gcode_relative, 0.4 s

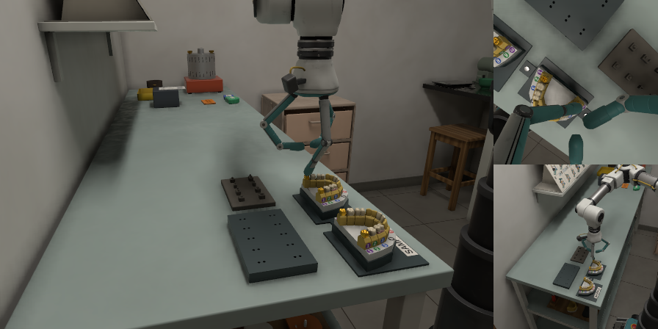R 397 -63 64, 0 1 -100, 24 -97 -1, 11, tips 0 4 197, 13 8 146, -14 8 146. Base. Camera 606 518 311, -15 -92 -36, -99 16 -1

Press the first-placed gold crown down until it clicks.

G91 G1 X0.5 Y0.1 Z14.5 A0.0 B0.0 C0.0 S9.5
M100 (thumb) 0.0 -1.4 1.1
